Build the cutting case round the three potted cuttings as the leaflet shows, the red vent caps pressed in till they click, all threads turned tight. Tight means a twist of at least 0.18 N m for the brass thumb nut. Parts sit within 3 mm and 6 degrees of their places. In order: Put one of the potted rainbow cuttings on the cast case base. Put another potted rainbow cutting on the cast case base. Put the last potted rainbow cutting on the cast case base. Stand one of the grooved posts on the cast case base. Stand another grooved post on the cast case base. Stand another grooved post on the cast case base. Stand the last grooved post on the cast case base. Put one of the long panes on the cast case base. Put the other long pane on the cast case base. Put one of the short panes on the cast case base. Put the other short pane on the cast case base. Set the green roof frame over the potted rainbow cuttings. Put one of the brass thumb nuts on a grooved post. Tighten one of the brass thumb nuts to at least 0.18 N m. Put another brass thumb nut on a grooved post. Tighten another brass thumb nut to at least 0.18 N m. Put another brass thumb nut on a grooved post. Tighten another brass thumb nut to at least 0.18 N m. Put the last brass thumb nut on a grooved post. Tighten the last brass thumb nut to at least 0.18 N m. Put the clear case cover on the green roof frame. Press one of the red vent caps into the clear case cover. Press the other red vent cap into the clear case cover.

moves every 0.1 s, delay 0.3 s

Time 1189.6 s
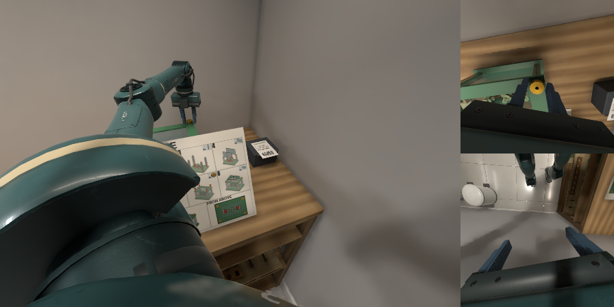C539 R578544250500600500440500580110e603502180 L453596426501600501598499518036e444545352 E553538

L500500500500443500500
L500500500500443500500
L500500499500442500500
L500500499500442500500
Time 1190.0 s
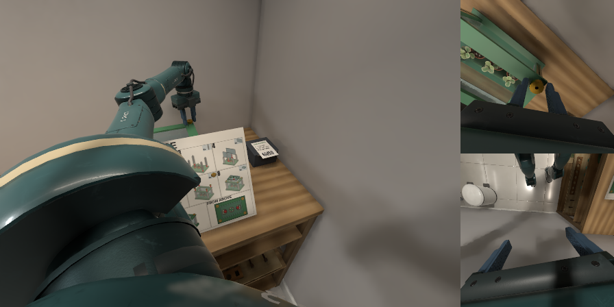C539 R577544250500600500440500580110e603502180 L453596426501600501554499584036e444545352 E553538

L500500500500443500500
L500500500500443500500
L500500500500443500500
L500500500500442500500
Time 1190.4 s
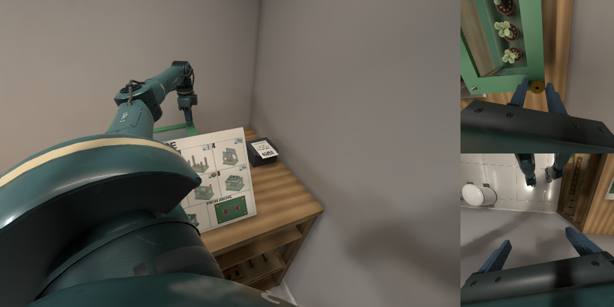C539 R577544250500600500440500580110e603502180 L453596426501600501475500597036e444545352 E553538

L500500500500455500500
L500500500500477500500
L500500500500493500500
hold
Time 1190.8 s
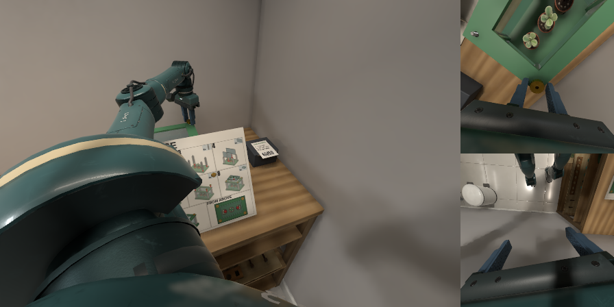C539 R577544250500600500440500580110e603502180 L453596426501600500413501550036e444545352 E553538

L500501499500500500465
hold
L500500500
hold
